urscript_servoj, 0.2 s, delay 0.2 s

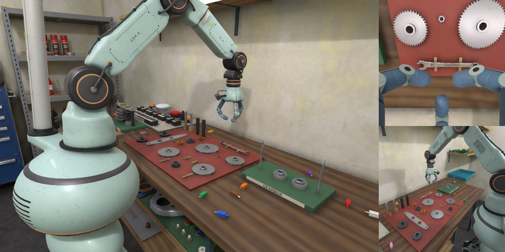R joints 20 36 89 2 50 -66, 519 -190 968, 0 -1 -100, 70 71 0, 30, tips 0 -24 133, 20 12 132, -20 11 133. Torso joints 305. Base. Camera -362 -630 1246, 76 58 -30, 61 -79 1
servoj([0.3451, 0.6245, 1.5468, 0.0354, 0.8738, -1.1561])
rq_move(201)
set_thumb([0.000, -0.024, 0.133])
set_index([0.020, 0.012, 0.132])
set_middle([-0.020, 0.011, 0.133])
set_torso([0.305])
set_base([0.000, 0.000, 0.0000])

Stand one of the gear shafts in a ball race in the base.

servoj([0.1701, 0.6512, 1.4945, 0.0200, 0.8954, -0.9721])
rq_move(200)
set_thumb([0.000, -0.023, 0.133])
set_index([0.020, 0.012, 0.133])
set_middle([-0.020, 0.012, 0.133])
set_base([0.000, 0.000, 0.0001])
